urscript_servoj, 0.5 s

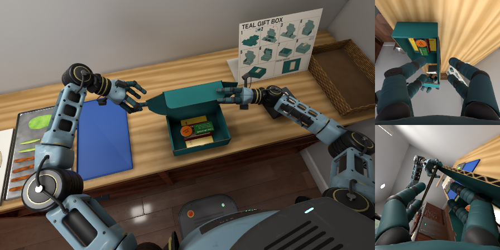R joints 50 54 -61 91 -10 48 -130, 533 -91 1088, 20 98 10, 48 -1 -88, 42, tips 19 -28 131, 19 30 131, -19 28 131, -19 -38 130. L joints 99 44 -94 62 -47 84 17, 580 201 1101, -2 -65 -76, 100 -1 -1, 39, tips 19 28 131, 19 -28 131, -19 -28 131, -19 28 131. Torso joints 721. Base. Camera 171 106 1681, 41 -8 -91, -24 -97 -2
servoj([0.8722, 0.9488, -1.0727, 1.5912, -0.1717, 0.8309, -2.2776]) # right
rq_move(159) # right
set_thumb([0.019, -0.028, 0.131]) # right
set_index([0.019, 0.030, 0.131]) # right
set_middle([-0.019, 0.028, 0.131]) # right
set_ring([-0.019, -0.038, 0.130]) # right
servoj([1.7263, 0.7739, -1.6352, 1.0799, -0.8197, 1.4611, 0.2881]) # left
rq_move(166) # left
set_thumb([0.019, 0.028, 0.131]) # left
set_index([0.019, -0.028, 0.131]) # left
set_middle([-0.019, -0.028, 0.131]) # left
set_ring([-0.019, 0.028, 0.131]) # left
set_torso([0.721])
set_base([0.000, 0.000, 0.0000])

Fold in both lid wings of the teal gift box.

servoj([0.9973, 1.0580, -1.1852, 1.6996, -0.1378, 0.7554, -1.9025]) # right
rq_move(163) # right
set_index([0.019, 0.028, 0.131]) # right
set_ring([-0.019, -0.024, 0.131]) # right
servoj([1.7272, 0.7732, -1.6351, 1.0787, -0.8196, 1.4621, 0.2886]) # left
rq_move(164) # left
set_thumb([0.019, 0.028, 0.132]) # left
set_base([0.000, 0.000, -0.0003])
